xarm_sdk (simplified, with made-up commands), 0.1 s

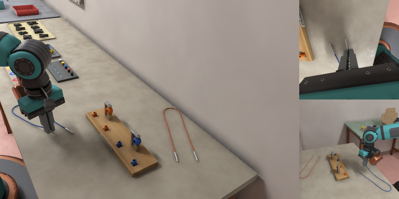R 357 -60 43, 7 -1 -100, -80 -60 -4, 4. Camera 485 -712 566, 22 81 -55, 97 -21 7
arm.set_servo_cartesian([356.9, -60.4, 43.3, -177.4, -2.9, -53.1])
arm.set_gripper_position(31)

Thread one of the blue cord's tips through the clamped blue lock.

arm.set_servo_cartesian([393.1, -84.3, 95.6, -167.4, -7.8, -72.6])
arm.set_gripper_position(0)
